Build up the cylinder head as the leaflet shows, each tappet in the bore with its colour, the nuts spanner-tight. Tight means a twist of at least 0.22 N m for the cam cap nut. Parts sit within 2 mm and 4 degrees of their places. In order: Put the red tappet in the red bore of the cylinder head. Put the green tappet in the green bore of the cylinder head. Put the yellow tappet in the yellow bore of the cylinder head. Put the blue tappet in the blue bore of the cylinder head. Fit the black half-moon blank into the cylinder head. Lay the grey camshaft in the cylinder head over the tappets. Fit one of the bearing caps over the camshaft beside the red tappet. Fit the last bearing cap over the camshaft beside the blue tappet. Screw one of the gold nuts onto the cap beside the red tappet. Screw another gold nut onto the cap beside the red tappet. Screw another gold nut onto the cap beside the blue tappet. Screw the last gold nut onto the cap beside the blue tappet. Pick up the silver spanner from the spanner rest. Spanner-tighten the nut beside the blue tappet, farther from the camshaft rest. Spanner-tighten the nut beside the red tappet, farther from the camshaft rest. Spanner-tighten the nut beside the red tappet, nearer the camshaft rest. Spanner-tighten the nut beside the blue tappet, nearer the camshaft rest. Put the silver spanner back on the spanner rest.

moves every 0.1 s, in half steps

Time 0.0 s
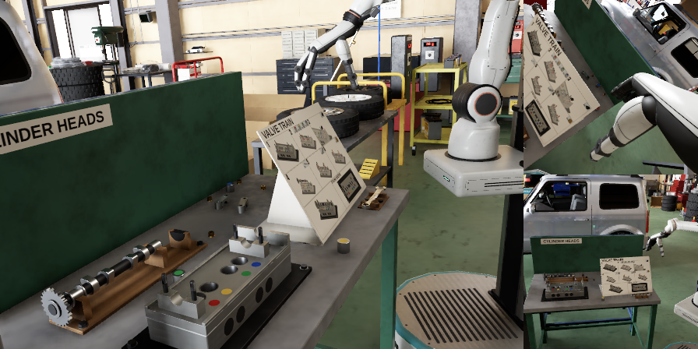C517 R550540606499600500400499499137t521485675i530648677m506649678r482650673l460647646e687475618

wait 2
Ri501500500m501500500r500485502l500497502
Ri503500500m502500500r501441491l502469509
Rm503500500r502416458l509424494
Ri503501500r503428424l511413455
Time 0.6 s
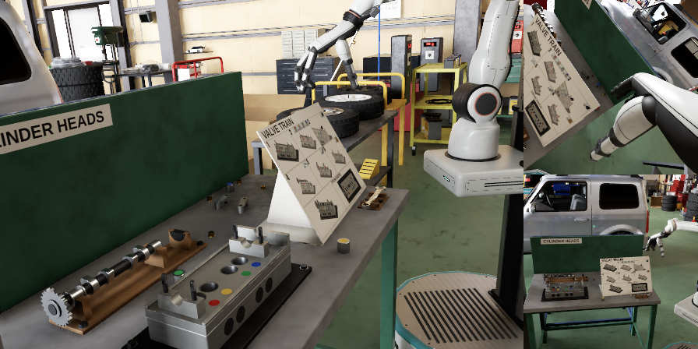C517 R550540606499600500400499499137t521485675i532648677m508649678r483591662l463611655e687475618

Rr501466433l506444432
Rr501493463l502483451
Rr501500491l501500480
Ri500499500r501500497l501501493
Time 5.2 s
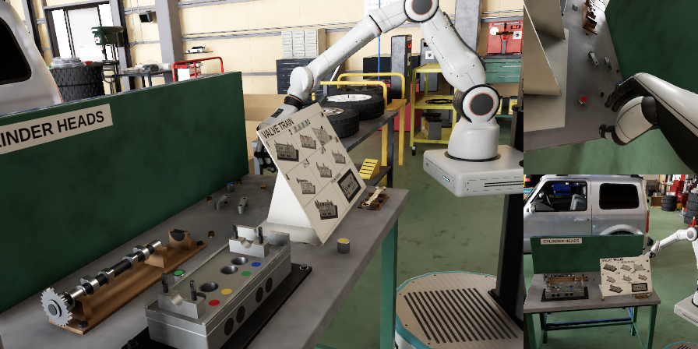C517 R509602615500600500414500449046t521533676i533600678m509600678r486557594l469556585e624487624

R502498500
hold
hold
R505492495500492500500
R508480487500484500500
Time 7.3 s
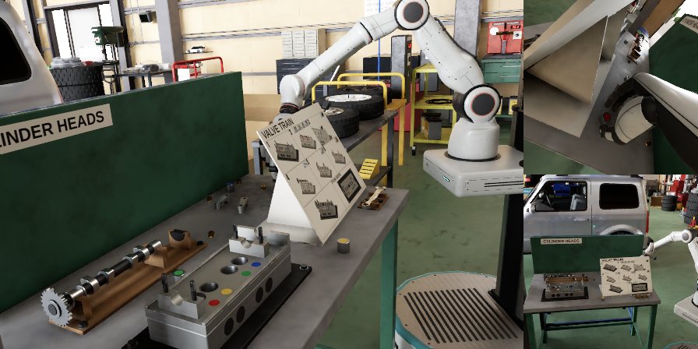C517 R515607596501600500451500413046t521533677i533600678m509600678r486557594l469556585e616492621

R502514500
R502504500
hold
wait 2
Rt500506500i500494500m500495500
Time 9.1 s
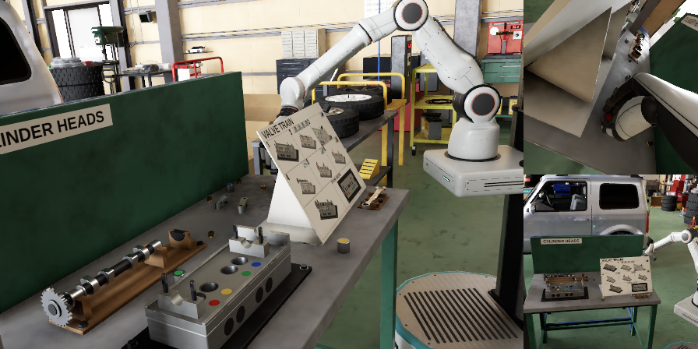C517 R515609596501600500451500413021t521543676i534584678m509586678r486557593l470556584e615493621

Rt501510498m500497499
Ri499494498m500496498r500500496l501501496
Rt502509498r500500496l501501496
Rr500500496
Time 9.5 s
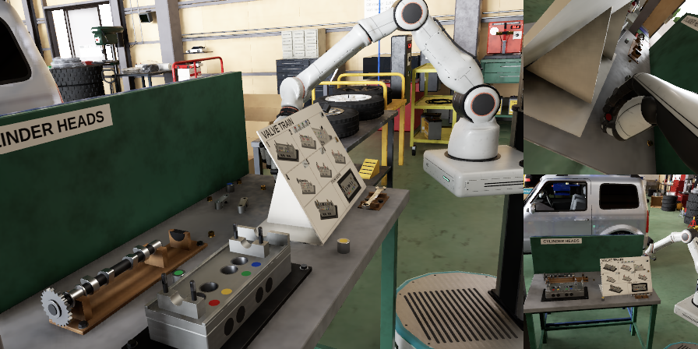C517 R515609596501600500451500413020t521544677i534583678m509586677r486557588l470557579e615493621

Rt502510498r500501496l500501497
Rr500501496l500501497
R502488500t502511497r500501496l500501497
R500468500i499494498m500496499r499501496l500501497
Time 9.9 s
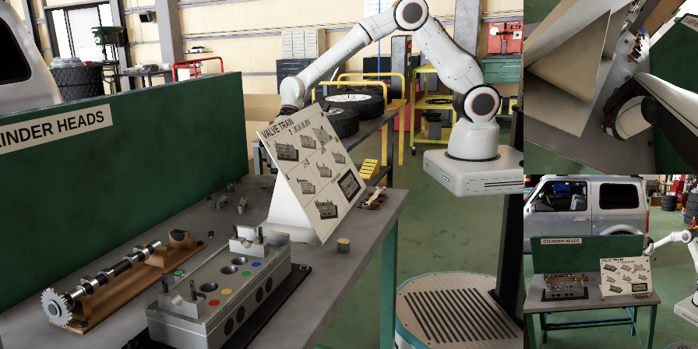C517 R515608596501600500451500413020t521544677i534584678m509586677r486558583l470558575e615492621

R494440499500504498500l500501497
R488414498501508496500i499493498r499502498
R485398493499510494500t502512497m500495498r500502498
R482388487499514494500t502513497i498492498l500500499
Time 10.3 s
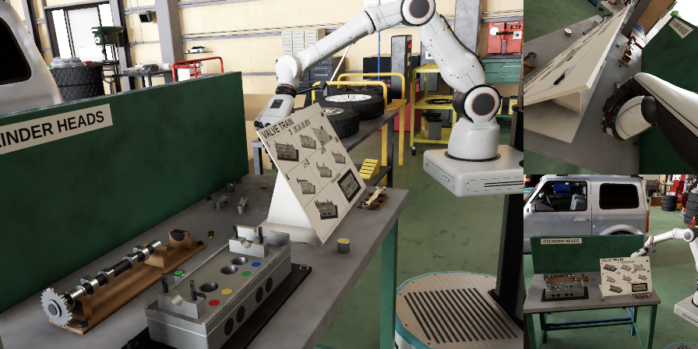C517 R512589594504600499445501416019t521544676i534583678m509586678r486560580l469559573e620489620

R480384478501518492500r500502499
R481382468501520492500
R485384461499522494500
R492390454499524496500
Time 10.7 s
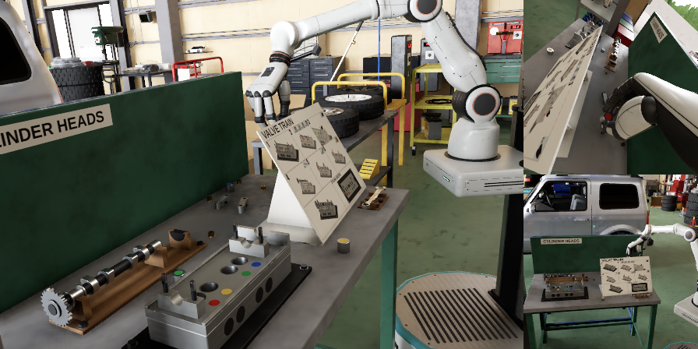C517 R509564587509600498433505426019t521544677i534584679m509586678r486561579l469559572e623487617

R500394443501526496500
R506400434503528496500
R513410427502528498500
R524422423500528500500
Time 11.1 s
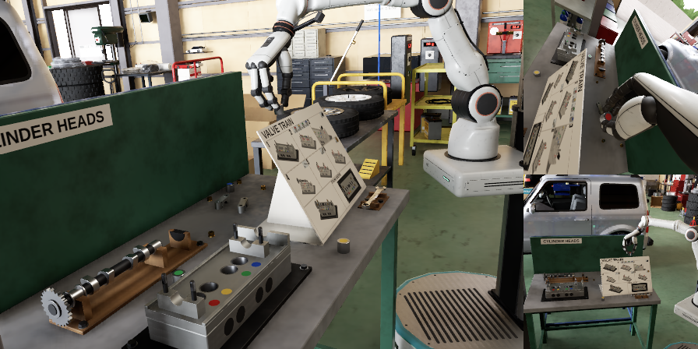C517 R510546574511599497420507440019t521544677i534584679m509586678r486561579l469559572e629484612

R533430419502526502500
R541444420502524502500
R547456419502524502500
R556464417501524504500
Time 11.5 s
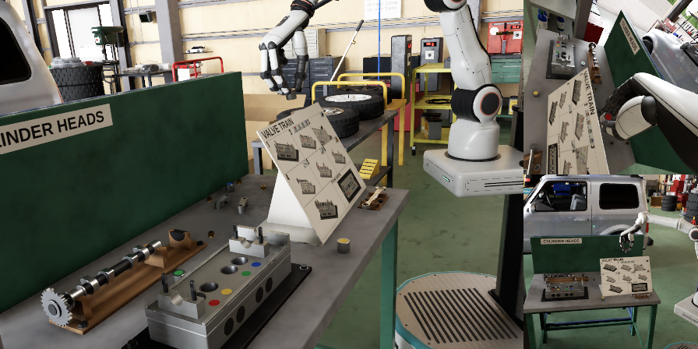C517 R518533556510599496410507457019t521544677i534584679m509586678r486561579l469559572e638480607

R564474416503522505500
R570486419503520505500
R575496422503518505500
R583504426503516505500
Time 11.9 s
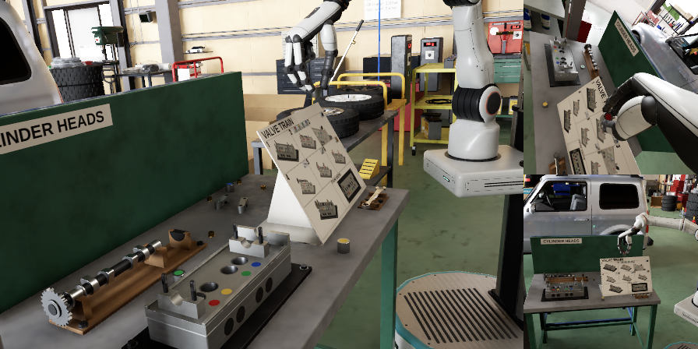C517 R535530535505600498404504474019t521544677i534584679m509586678r486561579l469559572e649477605

R588514429501516504500
R594526432501514504500
R590538441502510502500
R584548452502508502500
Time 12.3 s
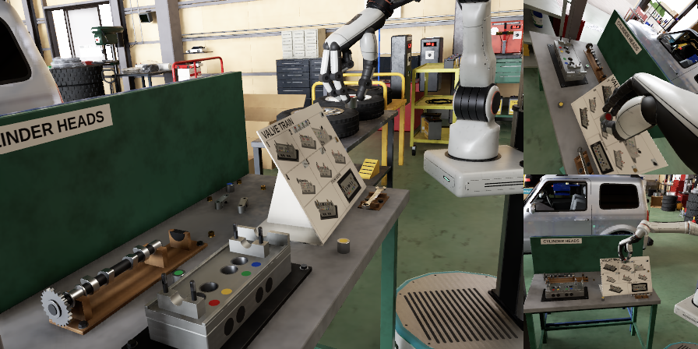C517 R554537521501600499401500484019t521544677i534584679m509586678r486561579l469559572e658475606

R567552467502506502500
R542546483
R519534495
hold
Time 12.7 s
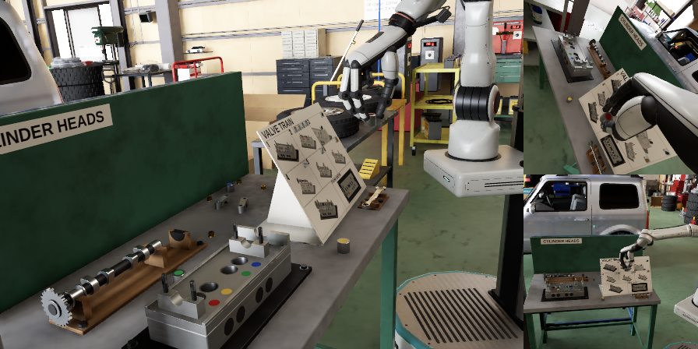C517 R562547517499600500401499485019t521544677i534584679m509586678r486561579l469559572e661475607

hold
hold
hold
R502498502500502500500
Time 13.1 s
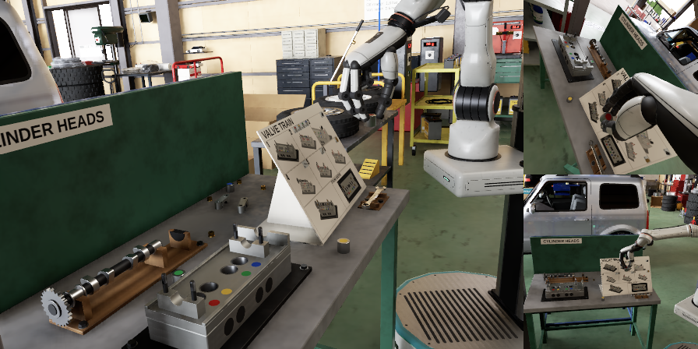C517 R562547517500600500401500486019t521544677i534584679m509586678r486561579l469559572e661475606

hold
B499505498
B496513495
B493522491
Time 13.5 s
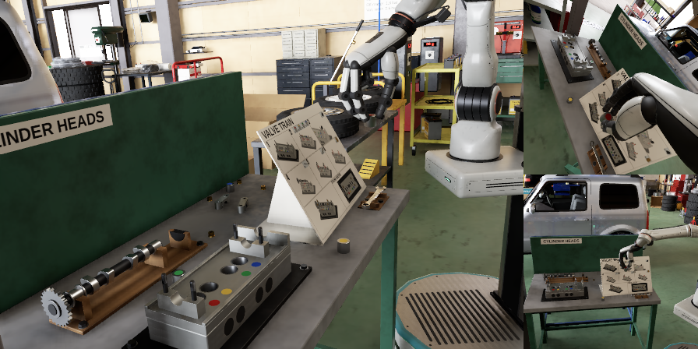C517 R562547515500600499401500487019t521544677i534584679m509586678r486561579l469559572e661475604

R502500498 B491531488
B489539484
B488546482
B486553479
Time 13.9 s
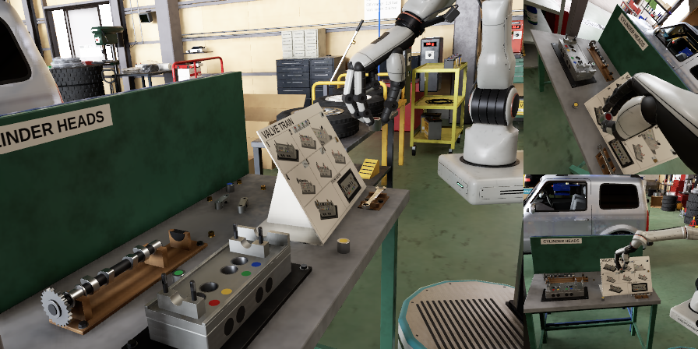C517 R562547503500600499400500492019t521544677i534584679m509586678r486561579l469559572e665475589

B485557477
B484561475
B483564474
B482567473
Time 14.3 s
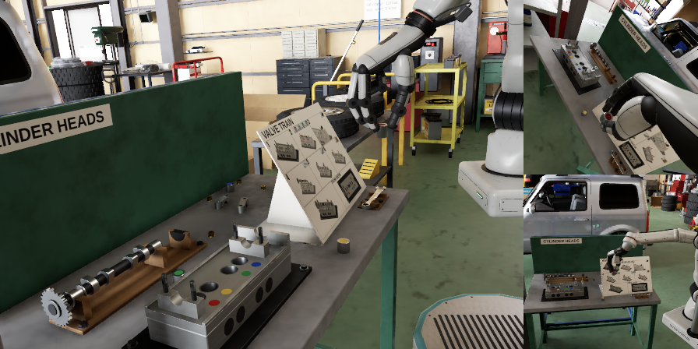C517 R561547486500600500400500500019t521544677i534584679m509586678r486561579l469559572e670475564

B482567473
Rt503512497i498491497 B483564474
B484562475
B485557477
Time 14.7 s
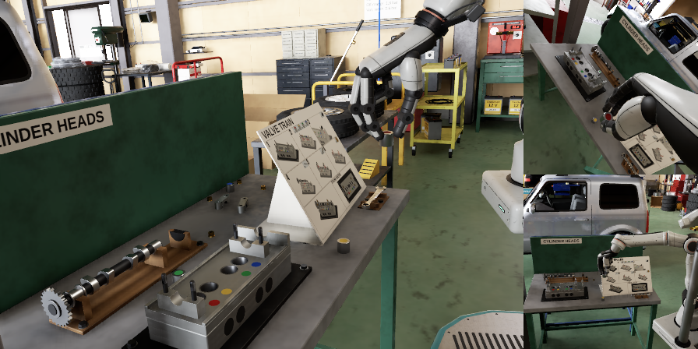C517 R559547467500600500400500508019t522544677i534583679m509586678r486561579l469559572e674475536

B485553478
B487547481
B489541484
B491533487
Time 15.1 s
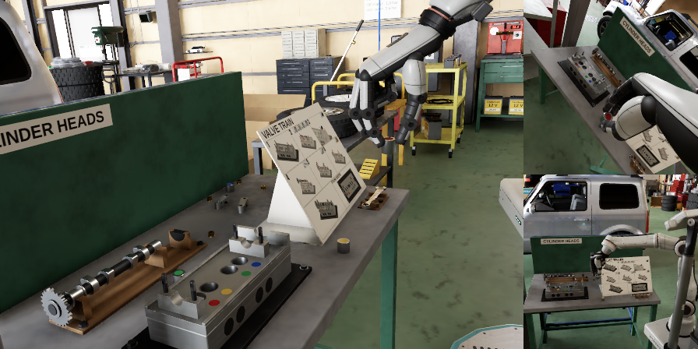C517 R556547456500600500401500513019t522544677i534583679m509586678r486561579l469559572e675475516

B493524490
B495515493
B498506497
R500498504498500500500 B503505498
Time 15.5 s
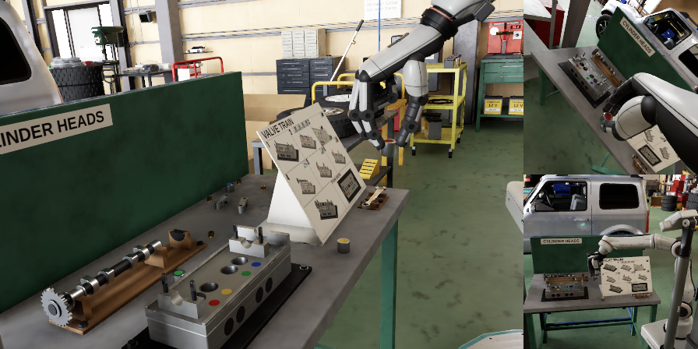C517 R555547452500600500401500515019t522544677i534583679m509586678r486561579l469559572e675475509

R500498502 B511510495
B519517490
B527525485
B534531482
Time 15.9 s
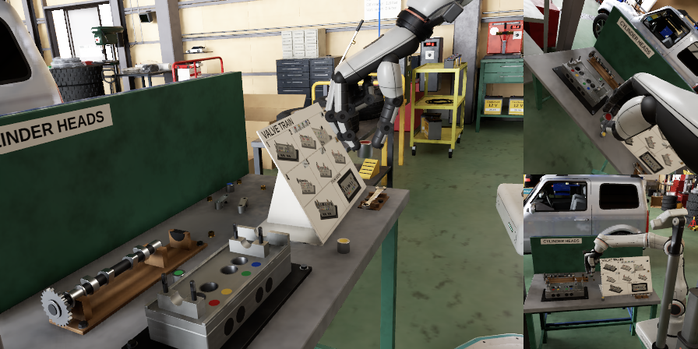C517 R542546451499600499402499519019t522544677i534583679m509586678r486561579l469559572e666475505

B539536480
B544539477
B547542475
B549544474
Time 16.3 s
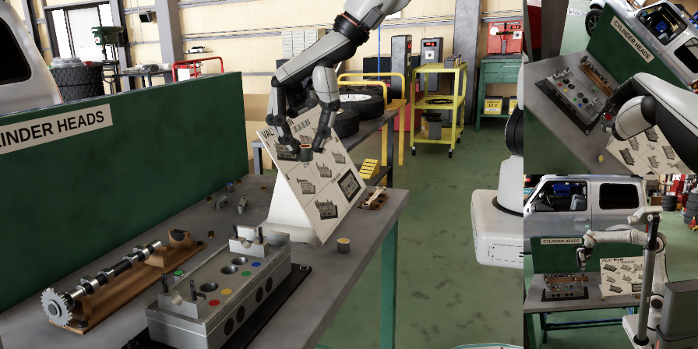C517 R514547451499600499403500526019t522544677i534583679m509586678r486561579l469559572e642475497

B549544474
B547542475
B545540476
B540536478
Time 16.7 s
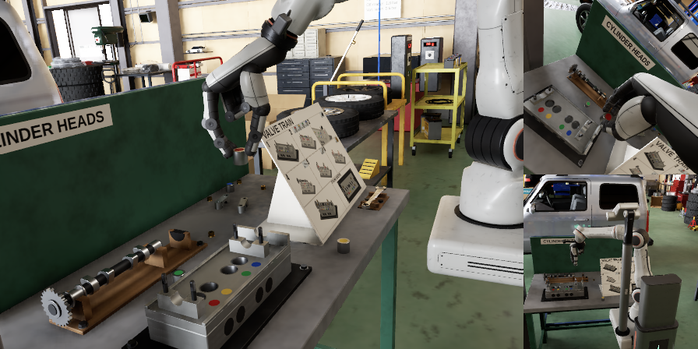C517 R485547454500600499406500533019t522544677i534583679m509586678r486561579l469559572e616475489

B534531481
B528526485
B521519489
B512511493
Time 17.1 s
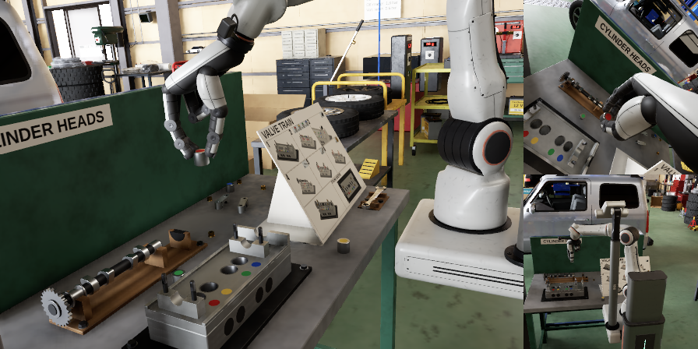C517 R468547456500600499407500537019t522544677i534583679m509586678r486561579l469559572e599475486

hold
Rt501512497m500496499
hold
hold
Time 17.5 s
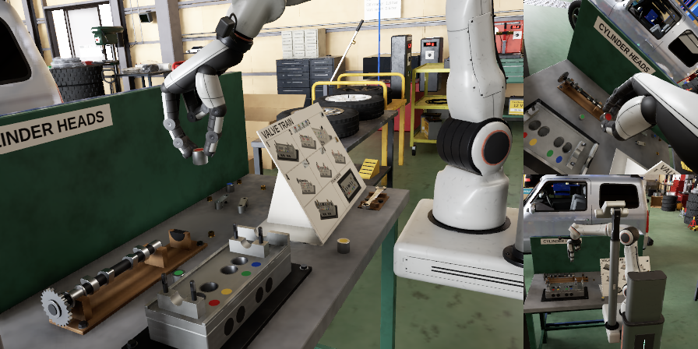C517 R469546457499600499407500537019t522544677i534583679m509586678r486561579l469559572e598475486

hold
hold
hold
R502512489500502500500
R502528474500506500500
